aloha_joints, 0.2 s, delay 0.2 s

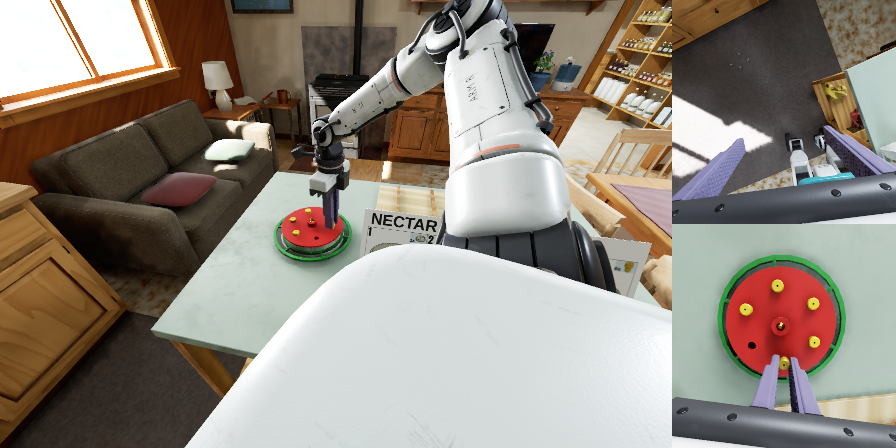R joints -31 121 -10 87 -53 53 -10, 385 -565 66, -1 0 -100, 1 -100 0, 16. L joints 145 24 -124 74 -42 99 -141, 464 177 409, 0 0 -100, 0 -100 0, 128. Torso joints 397. Base. Head -62 40. Camera 110 -75 526, 36 -68 -64, -88 -47 0
[2.530, 0.410, -2.164, 1.283, -0.732, 1.735, -2.467, 1.00, -0.537, 2.118, -0.176, 1.520, -0.924, 0.926, -0.180, 0.13, 0.397, 0.000, 0.000, 0.000, -1.082, 0.697]

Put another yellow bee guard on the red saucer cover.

[2.530, 0.410, -2.164, 1.283, -0.732, 1.736, -2.467, 1.00, -0.569, 2.110, -0.163, 1.518, -0.932, 0.901, -0.176, 0.21, 0.397, 0.000, 0.000, 0.000, -1.081, 0.697]
